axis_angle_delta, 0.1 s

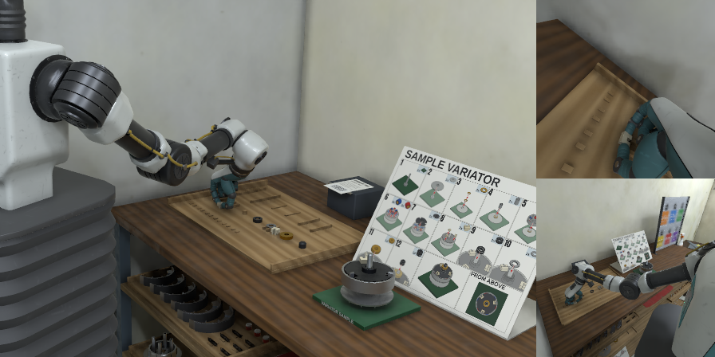R 618 -53 11, 1 2 -100, 38 92 2, 5, tips 18 32 106, 18 61 108, 7 43 64, -10 41 58, -21 40 52. Base. Camera -961 -1199 761, 80 51 -32, 55 -84 4

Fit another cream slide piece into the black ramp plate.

position: -0.3 -1.2 1.8; rotation: 0.05 0.07 -1.00 1.0; gripper: 0.0; thumb: 0.0 0.4 -0.2; index: 0.1 -0.7 -0.3; middle: 0.0 0.1 -0.2; ring: -0.1 0.1 -0.2; little: 0.0 0.0 0.0
base: 0.0 0.0 0.0
